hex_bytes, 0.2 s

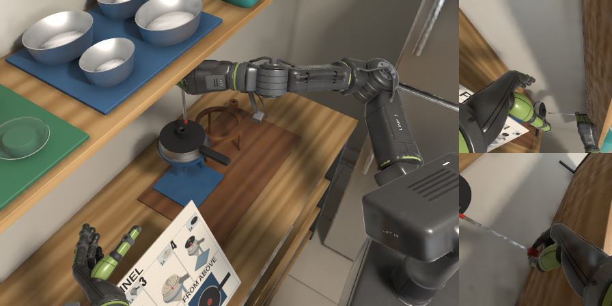R -90 603 779, -57 17 81, -82 0 -58, 8, tips 16 31 124, 16 63 125, 6 45 63, -10 43 56, -22 42 51. L -198 675 390, 22 -11 97, 87 -43 -25, 96, tips 15 12 123, 21 -106 124, 4 -106 125, -13 -107 122, -28 -104 102. Base. Camera 1060, 2 76 66, 100 -3 0

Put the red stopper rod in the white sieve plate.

8108637C4800800800FFF8008008008008008008008008008008008008008008008018017FB800800800000800800800800800800800800800800800800800800800800800800
